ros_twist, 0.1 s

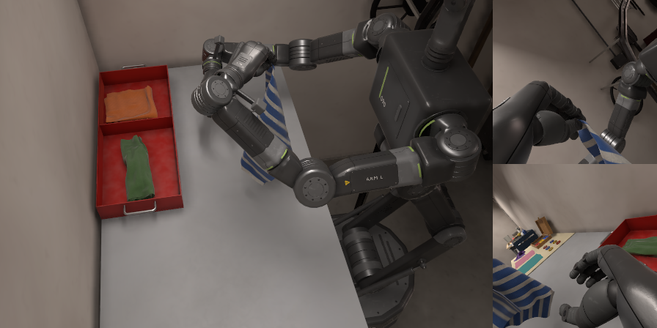R 499 -217 191, -47 83 -31, 85 52 9, 39, tips 15 20 124, 21 75 125, 4 74 125, -13 75 122, -27 77 109. L 393 -70 468, -48 -55 -68, 46 51 -73, 0, tips 16 -51 123, 23 -56 127, 5 -40 120, -12 -47 121, -28 -49 109. Base. Camera 585 825 1234, -9 -61 -79, -99 15 0

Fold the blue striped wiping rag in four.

right_twist: {linear: {x: 0.000, y: 0.000, z: 0.000}, angular: {x: 0.00, y: 0.00, z: 0.00}}
right_gripper: {position: 0.040}
right_thumb: {thumb_x: 0.000, thumb_y: 0.000, thumb_z: 0.000}
right_index: {index_x: 0.000, index_y: 0.000, index_z: 0.000}
right_middle: {middle_x: 0.000, middle_y: 0.000, middle_z: 0.000}
right_ring: {ring_x: 0.000, ring_y: 0.000, ring_z: 0.000}
right_little: {little_x: 0.000, little_y: 0.000, little_z: 0.000}
left_twist: {linear: {x: 0.000, y: 0.000, z: 0.000}, angular: {x: 0.00, y: 0.00, z: 0.00}}
left_gripper: {position: 0.000}
left_thumb: {thumb_x: 0.000, thumb_y: 0.000, thumb_z: 0.000}
left_index: {index_x: 0.000, index_y: 0.000, index_z: 0.000}
left_middle: {middle_x: 0.000, middle_y: 0.000, middle_z: 0.000}
left_ring: {ring_x: 0.000, ring_y: 0.000, ring_z: 0.000}
left_little: {little_x: 0.000, little_y: 0.000, little_z: 0.000}
cmd_vel: {linear: {x: 0.000, y: 0.000}, angular: {z: 0.00}}
